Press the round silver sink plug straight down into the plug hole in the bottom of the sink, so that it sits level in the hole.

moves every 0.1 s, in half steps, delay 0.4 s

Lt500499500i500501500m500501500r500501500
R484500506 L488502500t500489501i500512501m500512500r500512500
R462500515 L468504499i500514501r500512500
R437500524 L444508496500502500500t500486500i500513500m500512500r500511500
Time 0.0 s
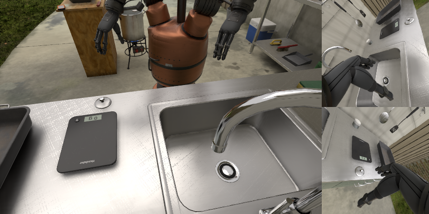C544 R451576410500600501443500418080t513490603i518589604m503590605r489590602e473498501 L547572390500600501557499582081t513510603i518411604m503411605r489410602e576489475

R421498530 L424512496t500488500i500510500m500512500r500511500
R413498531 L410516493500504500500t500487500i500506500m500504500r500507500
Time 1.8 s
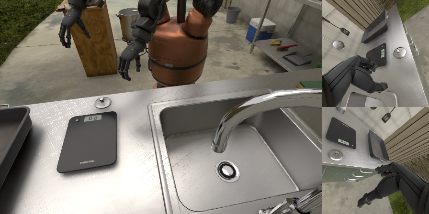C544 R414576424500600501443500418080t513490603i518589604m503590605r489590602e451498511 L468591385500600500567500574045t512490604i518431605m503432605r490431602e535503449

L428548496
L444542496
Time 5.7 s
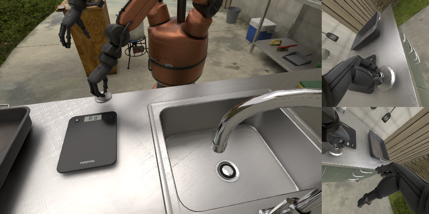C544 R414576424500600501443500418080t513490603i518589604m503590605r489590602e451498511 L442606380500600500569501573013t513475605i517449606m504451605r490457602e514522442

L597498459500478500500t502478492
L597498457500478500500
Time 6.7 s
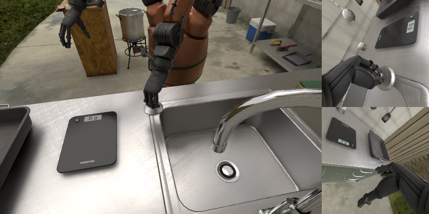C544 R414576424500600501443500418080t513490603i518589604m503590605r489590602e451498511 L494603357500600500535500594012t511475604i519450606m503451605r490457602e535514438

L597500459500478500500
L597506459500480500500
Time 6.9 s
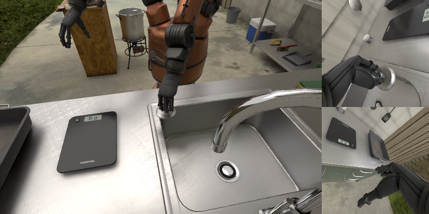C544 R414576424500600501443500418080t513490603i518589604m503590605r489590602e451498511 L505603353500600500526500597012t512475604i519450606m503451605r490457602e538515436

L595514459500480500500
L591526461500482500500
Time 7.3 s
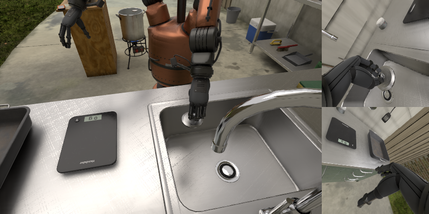C544 R414576424500600501443500418080t513490603i518589604m503590605r489590602e451498511 L524603344500600500511500599012t512475604i519450606m503451605r490457602e543517434

L569568470498488500500
L553572478
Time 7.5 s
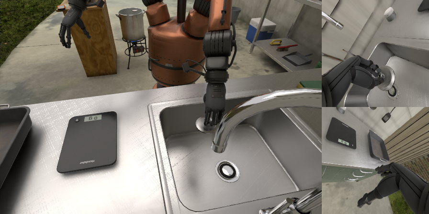C544 R414576424500600501443500418080t513490603i518589604m503590605r489590602e451498511 L537606339500600500501500600012t512475604i519450606m503451605r490457602e549522430

L539570483
L524558489t501478492
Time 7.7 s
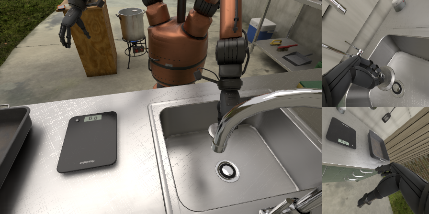C544 R414576424500600501443500418080t513490603i518589604m503590605r489590602e451498511 L544609336500600501497499600012t512475604i519450606m503451605r490457602e551525428

L514542494
L508522498
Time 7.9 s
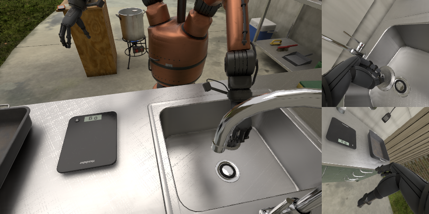C544 R414576424500600501443500418080t513490603i518589604m503590605r489590602e451498511 L553619332500600500491500600012t514475604i516448606m503452605r490457602e555536423

Lt499479492m501505498
hold
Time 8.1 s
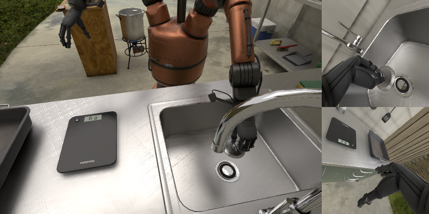C544 R414576424500600501443500418080t513490603i518589604m503590605r489590602e451498511 L557626330500600500491500600011t516474604i516448606m503452605r490457602e557542421

hold
hold
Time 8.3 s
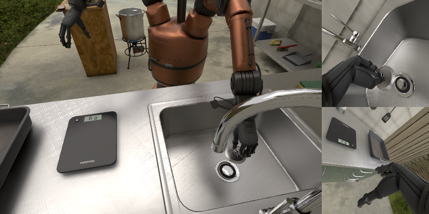C544 R414576424500600501443500418080t513490603i518589604m503590605r489590602e451498511 L558630330500600500491500600012t515474604i516448606m503452605r490457602e558545421

Lt499479492
L500496500
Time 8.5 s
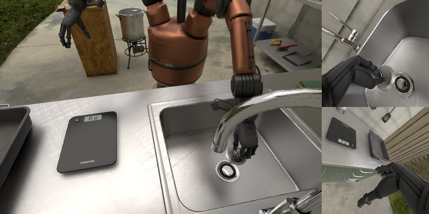C544 R414576424500600501443500418080t513490603i518589604m503590605r489590602e451498511 L558631329500600500491500600012t515475604i516448606m503452605r490457602e558545421

hold
hold
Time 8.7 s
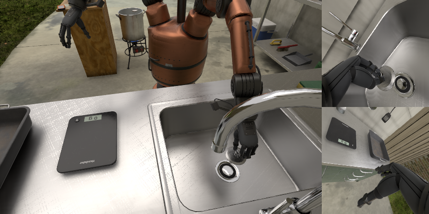C544 R414576424500600501443500418080t513490603i518589604m503590605r489590602e451498511 L558631330500600500491500600012t515475604i516448606m503452605r490457602e558545421

Lt498479492i501518493m501506497
hold
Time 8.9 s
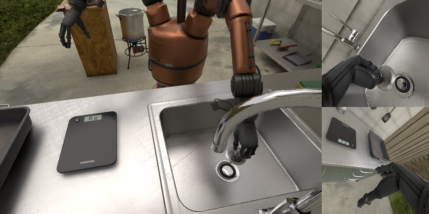C544 R414576424500600501443500418080t513490603i518589604m503590605r489590602e451498511 L558631329500600500491500600012t514474604i516448606m503452605r490457602e558544421

L500502502
L500516502
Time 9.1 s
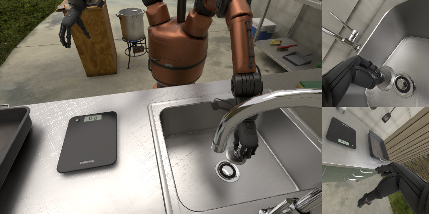C544 R414576424500600501443500418080t513490603i518589604m503590605r489590602e451498511 L558630329500600500491500600012t514474604i516448606m503451605r490457602e558544421

L500534504t505479493i497515494m500509496
L502550504
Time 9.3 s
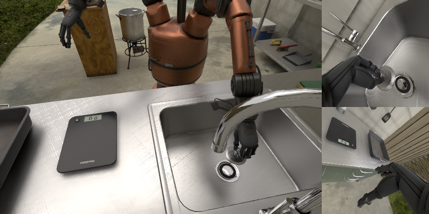C544 R414576424500600501443500418080t513490603i518589604m503590605r489590602e451498511 L558630329500600500491500600012t512474604i518449606m503451605r490457602e558544421

L502562506
L502572506t507478492
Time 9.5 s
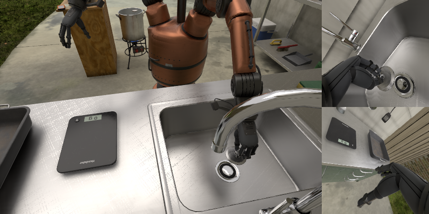C544 R414576424500600501443500418080t513490603i518589604m503590605r489590602e451498511 L558631330500600500491500600011t508474604i519450606m503449606r490457602e558545421

L502576506
L502568502
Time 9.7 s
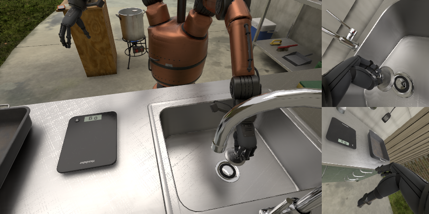C544 R414576424500600501443500418080t513490603i518589604m503590605r489590602e451498511 L558636330500600500491500600012t508474604i518450606m503450606r490457602e557549420

L502554500
L500540502
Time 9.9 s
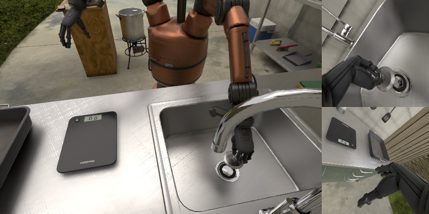C544 R414576424500600501443500418080t513490603i518589604m503590605r489590602e451498511 L558643331500600500491500600012t509475604i517450606m502451605r490457602e557555419

L500528502
L500518500
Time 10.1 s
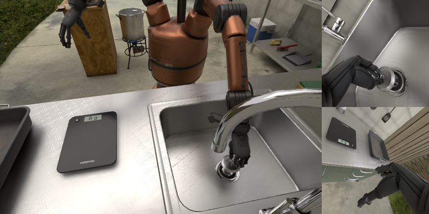C544 R414576424500600501443500418080t513490603i518589604m503590605r489590602e451498511 L558651331500600500491500600012t511475604i516450606m502451605r490457602e557561419

L500512500
L500508500
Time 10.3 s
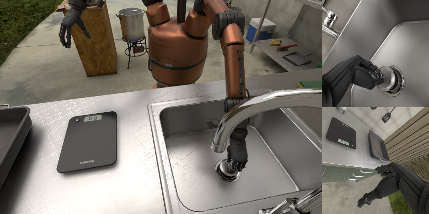C544 R414576424500600501443500418080t513490603i518589604m503590605r489590602e451498511 L559657331500600500491500600012t512475604i516450606m502452605r490457602e557566419

L500506500
L500508502t502477492m501506498
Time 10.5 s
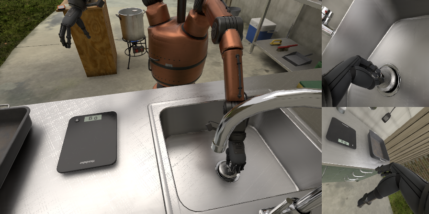C544 R414576424500600501443500418080t513490603i518589604m503590605r489590602e451498511 L558659331500600500491500600012t512475604i516450606m502452605r490457602e557568419

hold
L500508502
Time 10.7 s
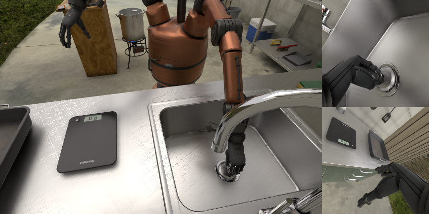C544 R414576424500600501443500418080t513490603i518589604m503590605r489590602e451498511 L558661331500600500491500600012t512475604i516450606m502452605r490457602e557570419

hold
hold
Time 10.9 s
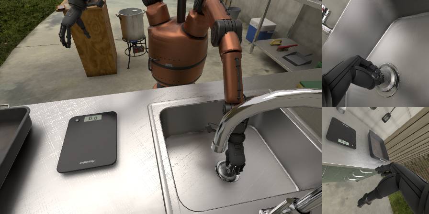C544 R414576424500600500443500418080t513490603i518589604m503590605r489590602e451498511 L558661331500600499491501600012t512475604i516450606m502452605r490457602e557570419

L500504502t501488497i500508498m501503499
L500500502t500499500i500501500m500501500
L500500502t500502500i500498500m500498500r500498500
L500496502t500504500i500496500m500496500r500495500
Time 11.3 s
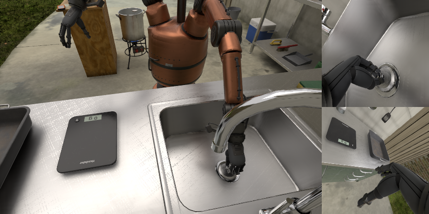C544 R414576424500600500443500418080t513490603i518589604m503590605r489590602e451498511 L558661331500600499491501600012t512476605i516450606m503452605r490457602e557570419

L500488502t500509499i500489499m500489499r500483500
L500478500t501521499i500478499m500478499r500473500
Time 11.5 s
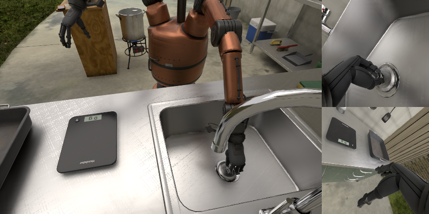C544 R414576424500600501443500418080t513490603i518589604m503590605r489590602e451498511 L558661331500600499491501600014t512477605i517449606m503451606r490457602e557570419

L500466500t501521500i500476499m500475500r500475501
L500456500t501514500i501484500
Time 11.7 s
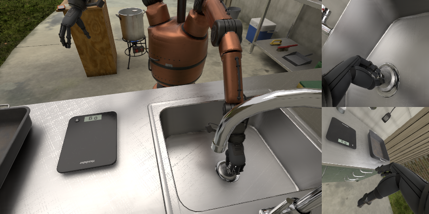C544 R414576424500600501443500418080t513490603i518589604m503590605r489590602e451498511 L558660331500600500491500600018t512478605i516447606m503449606r490455602e557569419

L500442500m501491500r500490499
L500432502
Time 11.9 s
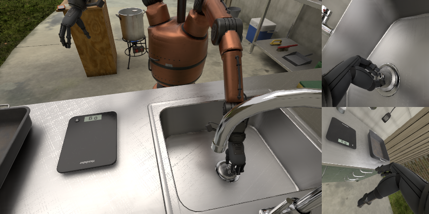C544 R414576424500600501443500418080t513490603i518589604m503590605r489590602e451498511 L558658331500600500491500600035t512486605i517437606m503440605r489441603e557567419

L500418506r500496499
L500410510
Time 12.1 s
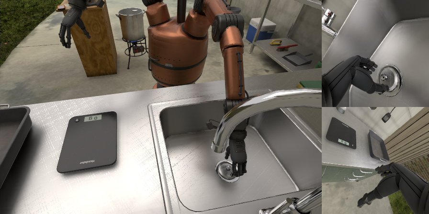C544 R414576424500600501443500418080t513490603i518589604m503590605r489590602e451498511 L558654331500600500491500600063t513499605i517423605m503424606r489427603e557562419

L500404516
L499406520
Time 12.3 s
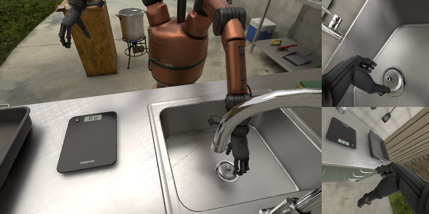C544 R414576424500600501443500418080t513490603i518589604m503590605r489590602e451498511 L558649331500600499491501600066t513500605i517421606m503422605r489424603e557559419

L499408522
L499416522
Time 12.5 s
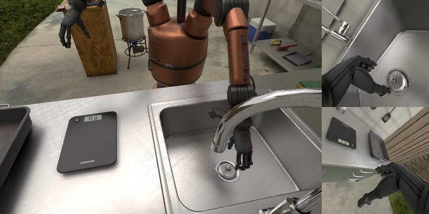C544 R414576424500600501443501418080t513490603i518589604m503590605r489590602e451498511 L558637332500600499491501600066t513500605i517421606m503421605r489421602e557546420

L499426520
L499436518
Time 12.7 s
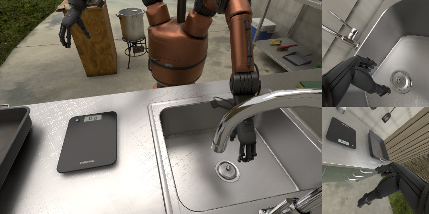C544 R414576424500600501443501418080t513490603i518589604m503590605r489590602e451498511 L558626334500600499491501600066t513501605i517421606m503421605r489421602e557537423

L500450514
L500462510
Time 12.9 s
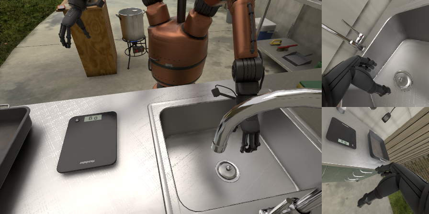C544 R414576424500600501443501418080t513490603i518589604m503590605r489590602e451498511 L558619336500600499491501600067t513501605i517421606m503421605r489421602e558532425

L500478504
hold
